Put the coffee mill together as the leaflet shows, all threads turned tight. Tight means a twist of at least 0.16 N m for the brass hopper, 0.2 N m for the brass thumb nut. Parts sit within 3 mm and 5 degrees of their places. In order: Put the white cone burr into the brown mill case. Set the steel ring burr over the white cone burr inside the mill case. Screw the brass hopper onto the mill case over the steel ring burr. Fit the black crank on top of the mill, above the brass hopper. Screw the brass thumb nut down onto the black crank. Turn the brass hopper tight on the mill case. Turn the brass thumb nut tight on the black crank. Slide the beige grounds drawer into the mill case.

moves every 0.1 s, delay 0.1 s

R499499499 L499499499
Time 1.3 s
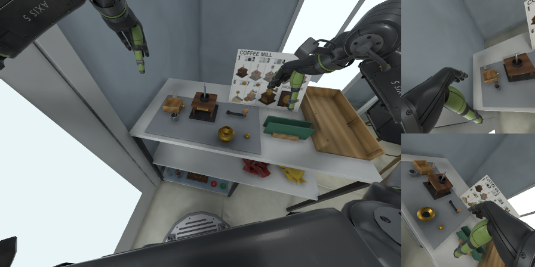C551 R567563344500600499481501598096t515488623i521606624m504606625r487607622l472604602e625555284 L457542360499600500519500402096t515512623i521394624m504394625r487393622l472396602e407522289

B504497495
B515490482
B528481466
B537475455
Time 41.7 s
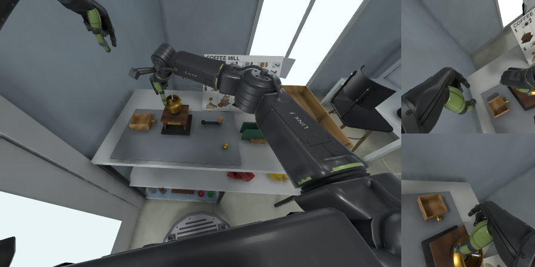C551 R455592381501600499441501581056t521496624i515590626m506544573r490540562l479539557e536546323 L427537377500600500501500400019t515477624i515429625m506456574r490460566l479461560e407522288

R515504525t492510501r500500502
R522505520t492505500r500500502
R526504512t494500500
R528503503t495497499r500500501
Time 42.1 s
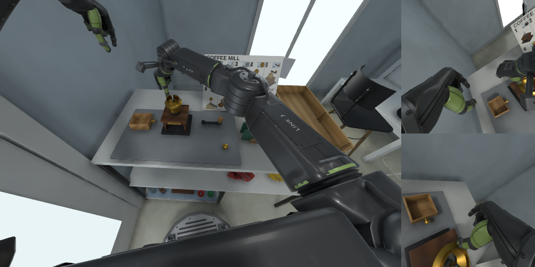C551 R459592391500600499441501581041t516511625i515590626m506544574r490540565l478539560e531547321 L427537377500600500501500400019t515477624i515429625m506456574r490460566l479461560e407522288

R528502493t497493500
R525501484t499491500
R518501476t502490500
R510501472t505490500
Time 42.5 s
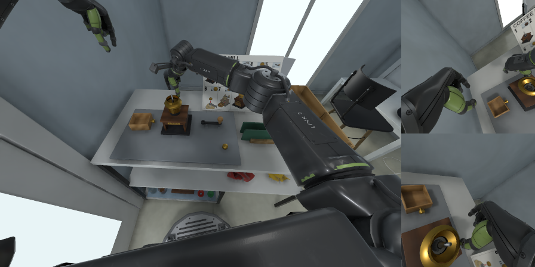C551 R470592390500600500441500581042t509510624i515590626m506544574r490540566l479539560e546547325 L427537377500600500501500400019t515477624i515429625m506456574r490460566l479461560e407522287

R500500471t507493500
R492500473t508495500
R483500478t508499500
R478500485t507502500
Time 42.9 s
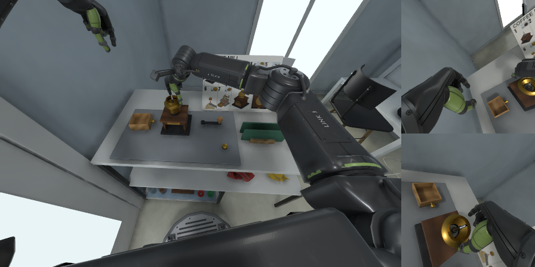C551 R471593379500600500441500581053t512499624i515590626m506544574r490540566l479539560e555546326 L427536377500600500501500400019t515477624i515429625m506456574r490460566l479461560e406522288

R475500493t505504500
R475500503t503505500
R477500512t501505500
R482500519t498506501
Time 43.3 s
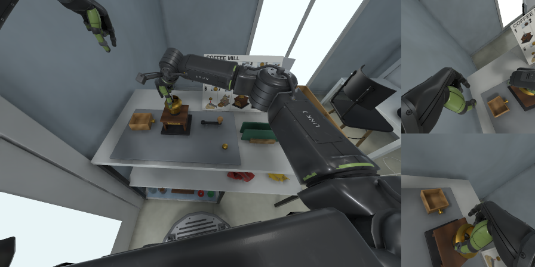C551 R461593376500600499441501581053t520499624i515590626m506544574r490540566l479539560e546546325 L427537377500600500501500400019t515477624i515429625m506456574r490460566l479461560e407522288

R491500524t495506501
R499500526t493506501
R510501526t491504500
R518501523t490501499
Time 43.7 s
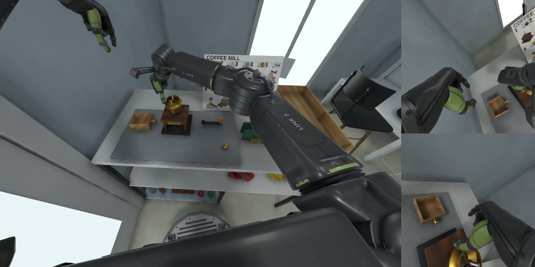C551 R455593385500600499441501581047t522505625i515590626m506544574r490540566l479539560e533547322 L427537377500600500501500400019t515477624i515429625m506456574r490460566l479461560e407522288

R525501517t490498499
R528500508t493494499e523507507
R529500499t495492500
R528500490t498490500
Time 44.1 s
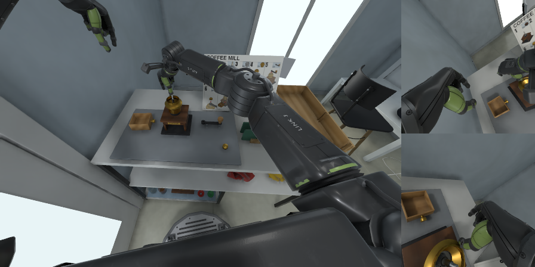C551 R464593392500600500441500581041t511511624i515590626m506544574r490540566l479539560e539548323 L427536377500600500501500400019t515477624i515429625m506456574r490460566l479461560e407522288

R523500481t501489500
R516500475t504490500
R507499472t506493500
R499499472t508496500
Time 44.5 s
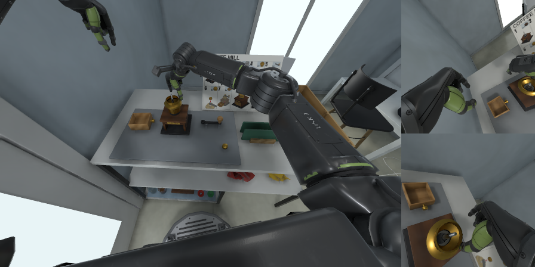C551 R471593386500600500441500581050t508502624i515590626m506544574r490540566l479539560e551548325 L427536376500600500501500400019t515477624i515429625m506456574r490460566l479461560e406522287

R490500476t508499500
R482500481t507501500
R476500488t506503501
R474500496t504504501
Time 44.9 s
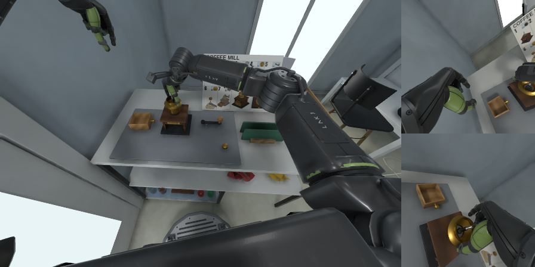C551 R468593376500600500441500581055t514497624i515590626m506544574r490540566l479539560e553548326 L427536377500600500501500400019t515477624i515429625m506456574r490460566l479461560e407522288

R476500506t502506501
R479500514t500507500
R485500521t499508500
R492500525t495509500
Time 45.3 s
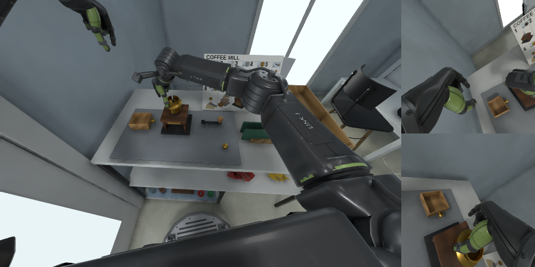C551 R457593378500600499441501581054t521498624i515590626m506544574r490540566l479539560e541548324 L427536377500600500501500400019t515477624i515429625m506456574r490460566l479461560e407522288

R503500527t493507500
R512500526t491505501
R521501520t492501501
R525501513t494497500
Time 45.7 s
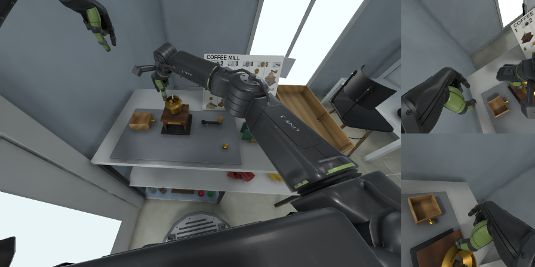C551 R456593389500600499441501581043t519509624i515590626m506544574r490540566l479539560e530548321 L427536377500600500501500400019t515477624i515429625m506456574r490460566l479461560e408522288

R528500505t496494500
R529500497t497490500
R527500487t500487500
R521500478t503486499
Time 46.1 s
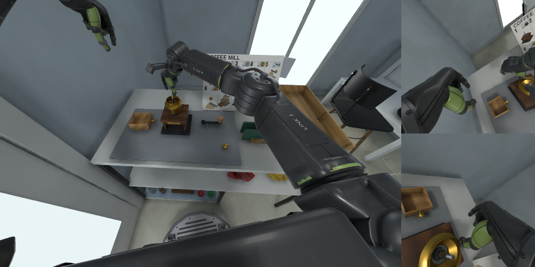C551 R466593392500600500441500581039t511513625i515590626m506544574r490540566l479539560e540548323 L427536377500600500501500400019t515477624i515429625m506456574r490460566l479461560e407522287

R512500472t506488499
R504499470t508492499
R495499472t508495500
R489500476t506499500
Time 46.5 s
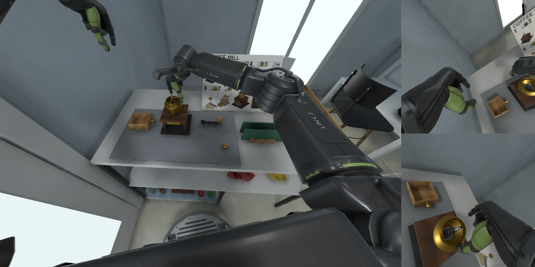C551 R472594383500600500441500581053t511499623i515590626m506544574r490540566l479539560e553548325 L427536376500600500501500400019t515477624i515429625m506456574r490460566l479461560e406522288

R492500486t504502501
Rt503504501
R501499499t502505501
Rt501506500
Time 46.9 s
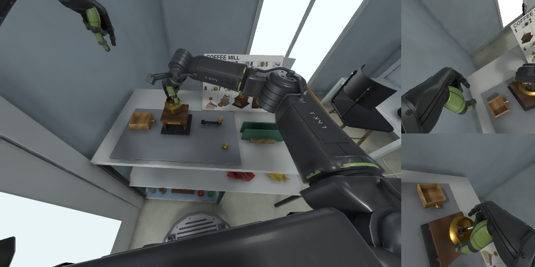C551 R469594376500600500441500581055t516497624i515590626m506544574r490540566l479539560e554548326 L427536377500600500501500400019t515477624i515429625m506456574r490460566l479461560e407522288

R501498498t500502501i501496500
R502496494t499502501
R503493491i500496500e506501501
R503494493t499500500i500496500
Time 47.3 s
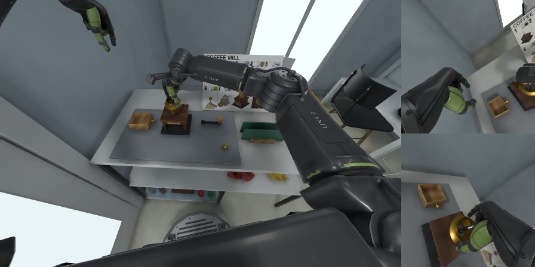C551 R469593375500600500441500581051t516499625i515587626m506544574r490540566l479539560e555547326 L427536377500600500501500400019t515477624i515429625m506456574r490460566l479461560e407522288

Rt499499500i500496500m500499500
Ri500496500
Ri500495500
Rt500503500i500497500
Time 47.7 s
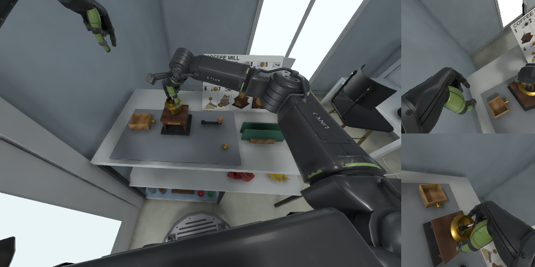C551 R470593374500600500441500581050t515499625i515583626m506544575r490540566l479539560e556548325 L427537377500600499501499400019t515477624i515429625m506456574r490460566l479461560e406522287

R499499497501501500500t500510501i501490499m500499497r500500498l500501498
R499499497501504500500t500519501i501482498m500500497r500500497l501500497
R499499496500508500500t501521500i502478497m500500497r500500497l501501497
R500498495500512500500t501516499m500500497r500500497l501501497
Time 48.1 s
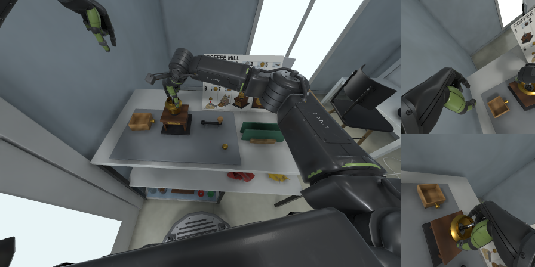C551 R470593374500600500444500583039t515509626i515580625m506544574r490540564l479539558e556548325 L427537376500600499501499400019t515477624i515429625m506456574r490460566l479461560e406522287

R500498494500516500500t502516497i502476495m500500497r500500497
R500499494500518500500r500500497l500500498
R500499495500518500500t504515498i501475495m500500497r500500497l500500498
R500498495500514500500i501476495l500500498
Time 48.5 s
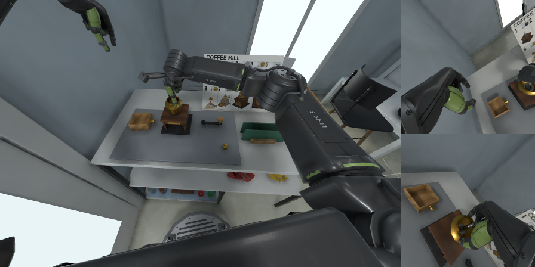C551 R470593374499600500463500593035t513512625i517580625m506545572r490540560l479540555e553547325 L427537376500600499501499400019t515477624i515429625m506456574r490460566l479461560e406522287

R500498494500510499500t506515499m500500497r500501497l500501498
R500499494500507499500
R500499494499507499500m500500497l500501498
R501498498500498500500r499501499
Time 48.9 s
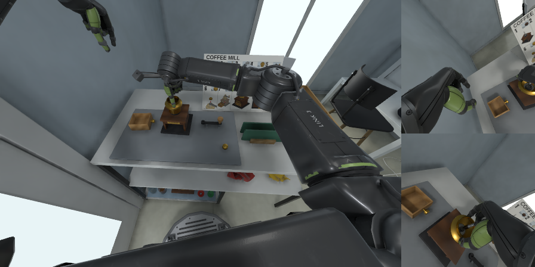C551 R470592374499600501478499598036t513512625i517580625m506546569r490541557l479541552e550546324 L427537376500600499501499400019t515477624i515429625m506456574r490460566l479461560e406522287

Rt507514498i500476495m501500497l500501499
hold
Rm500500498r500502499
hold
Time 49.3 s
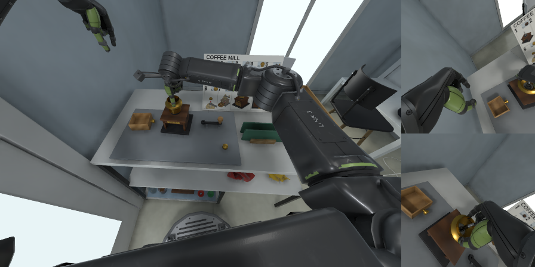C551 R470593375499600501476499597036t515513625i515581625m506547566r490542556l478542551e551546324 L427537376500600499501499400019t515477624i515429625m506456574r490460566l479461560e406522287

R501498498500500500500m500499498
hold
hold
hold
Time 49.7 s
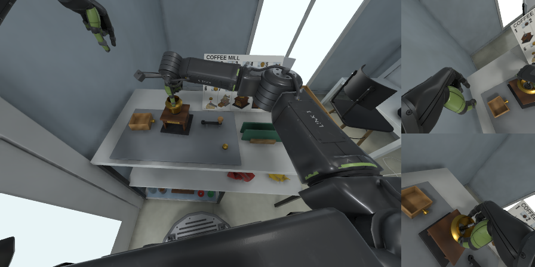C551 R470593376499600501475499597035t515513625i515581625m506546564r490543556l478542551e551546325 L427537376500600500501500400019t515477624i515429625m506456574r490460566l479461560e406522287

Rt502509500i501484498
R501497495t500502500i500496500
R501497494t500499500i500502500
R501497495500501500500t500496500i500502500
R501498497t500492500i500503500m500500501r500499501l500500501
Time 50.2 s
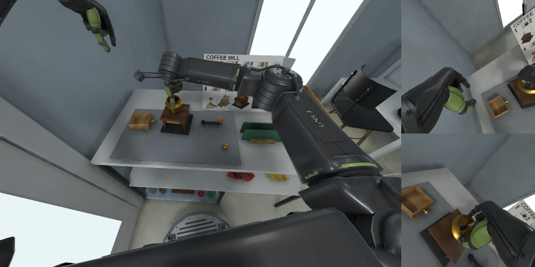C551 R470592375499600501476499597039t515512625i515586625m506546563r490543556l478542551e551546325 L427537376500600500501500400019t515477624i515429625m506456574r490460566l479461560e406522287

Rt500491500i500506500m500499505r500498504l501498503
Rl501498506
Rm500498509r500499506l500499503
Ri500499500m500500507l501498503
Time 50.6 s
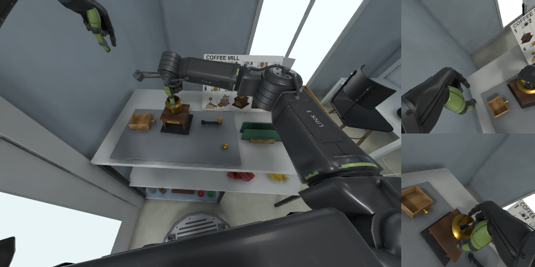C551 R470592375499600501476499597049t515504625i515592625m506544567r490541560l479540555e550546325 L427536377500600500501500400019t515477624i515429625m506456574r490460566l479461560e406522288

Rm499501508r500500504l501499503
Rm499501507r500500502l501499503
Rm500501508r500500502
R500500499m500501507l500500501
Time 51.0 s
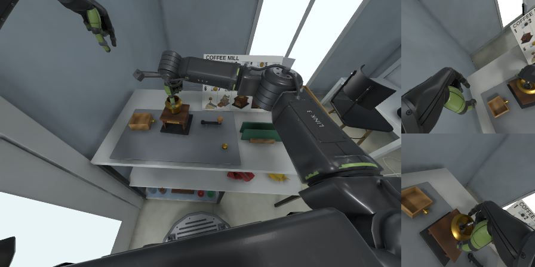C551 R470592375499600501477498597049t515504625i515591625m506543574r490541564l479539558e550546326 L427537377500600500501500400019t515477624i515429625m506456574r490460566l479461560e406522288

R499493499r500499501
R499485499m500500503l500500501
R499476499m500501501r500500501
R501473499m500500496
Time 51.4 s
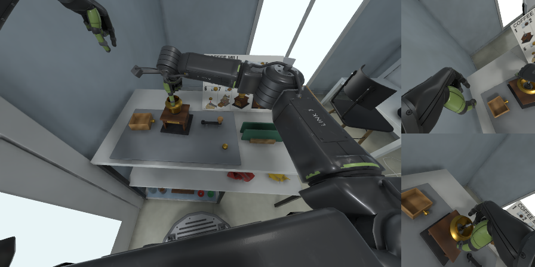C551 R470588375499600501476499597049t515504625i515591625m506544580r490540566l479539559e550544325 L427537377500600499501499400019t515477624i515429625m506456574r490460566l479461560e407522288

R501478498m500500495
R501486499m500499496
R502493499
hold
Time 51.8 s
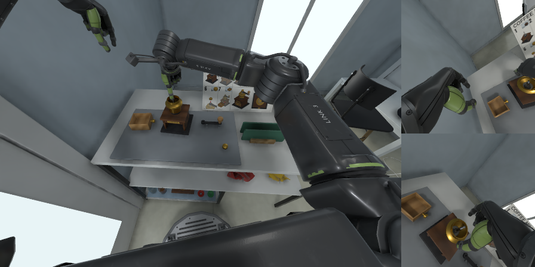C551 R470580375499600501476499597049t515504625i515591625m506544575r490540566l479539560e550540325 L427536377500600500501500400019t515477624i515429625m506456574r490460566l479461560e407522288

R501499499
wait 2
Rt500497500i502503500m500500506
Rt500492500i505508500m499508527
Rt500488499i506510500m499535545
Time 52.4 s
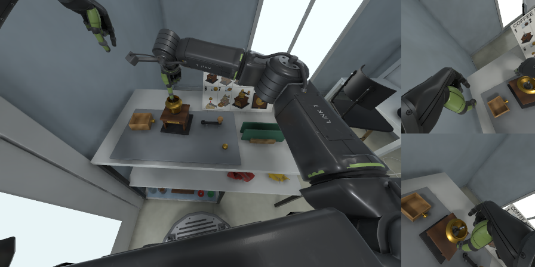C551 R470580375499600501476499597049t515503625i515591625m506543576r490540566l479539560e550539325 L427537377500600500501500400019t515477624i515429625m506456574r490460566l479461560e407522288

Rt500488498i506509499m500558540
Ri504507499m501545522
Rm501527503
Rm501512500
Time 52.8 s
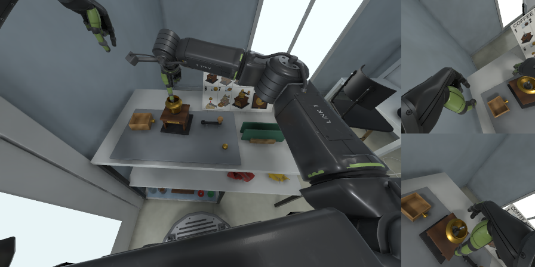C551 R470580375499600501476499597095t515489623i522604625m505594626r490540566l479539560e550539325 L427537377500600500501500400019t515477624i515429625m506456574r490460566l479461560e407522288

Rm501508499
R503498499t500513502i501494501m500491500
R508494499500501500500t500518502i501488501m500489500
R516492499500503499500i500487501m500488500
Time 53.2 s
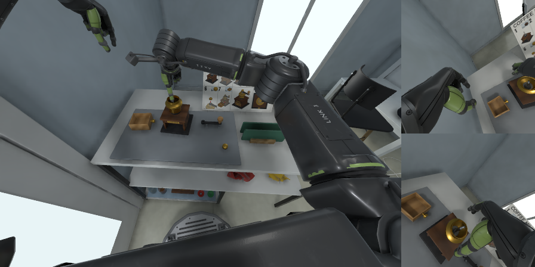C551 R470580375499600501476499597096t515491623i523604625m506603625r490540566l479539560e550539325 L427537377500600500501500400019t515477624i515429625m506456574r490460566l479461560e407522288

R527494498500504499500t500511500i500489500m500488500
R536499498500504498500t500511500i500489500m500488500
R541507498500505498500t500512500i500490500m500488500
R540516498499506498500t500511500i500490500m500488500
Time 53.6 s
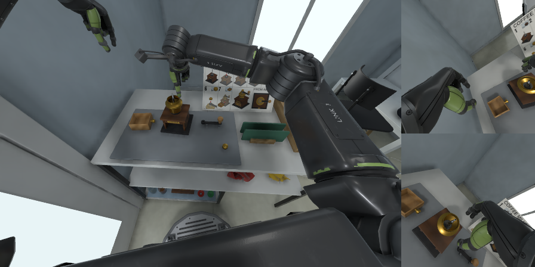C551 R481578375501600501481499598062t515510625i524587626m506585626r490540566l479539560e558538325 L427537377500600500501500400019t515477624i515429625m506456574r490460566l479461560e407522288

R537528498499506497500t500509500i500489500m500488500
R532535498500506497500t500507500i500489500m500494500
R530538498500506497500t500503500i500494500m500495500
R529539498500506497500t500501499m500498499
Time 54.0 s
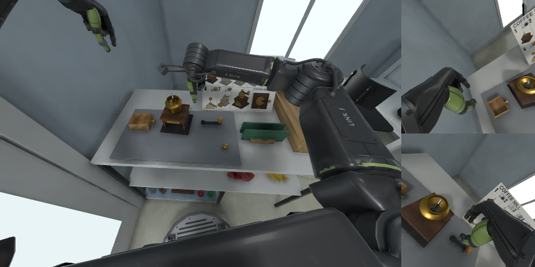C551 R496589374505600501490500600036t515522625i524573626m506572626r490540566l479539560e570543324 L427537377500600500501500400019t515477624i515429625m506456574r490460566l479461560e406522288

R529538498500506498500t501506498i500496499m500495499r500500499l500500499
R529537498500506498500t500501500i500498500m500499500r500499500l500501500
R526532498500505498500i500499500r500499500
R521527498500504498500r500500501
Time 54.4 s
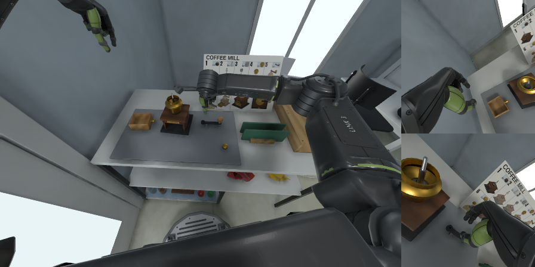C551 R510608374509600500500500600028t515525624i524569625m506568625r490540566l479539559e580552322 L427537377500600500501500400019t515477624i515429625m506456574r490460566l479461560e406522288

R514519498500503498500m500501500r500501500
R509511499500502499500l500499500
R504504499
hold
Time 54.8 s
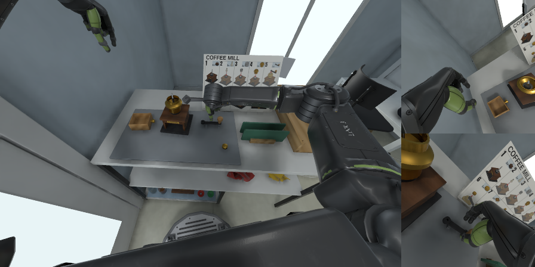C551 R516616374510599499504500600030t515524625i524569626m506569625r490540566l478539560e581554321 L427537377500600500501500400019t515477624i515429625m506456574r490460566l479461560e406522288

hold
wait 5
R499499499
hold
hold
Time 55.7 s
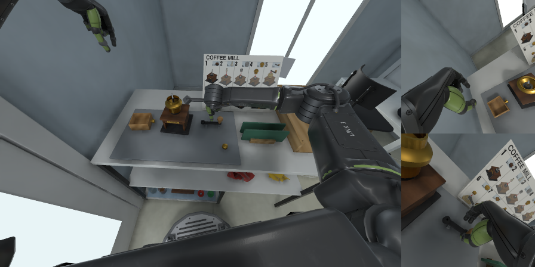C551 R516616374510599499504500600030t515524625i524569626m506569625r490541566l478539560e582554321 L427537377500600500501500400019t515477624i515429625m506456574r490460566l479461560e406522288

R501500500
R500508501
R500517502
R500521502
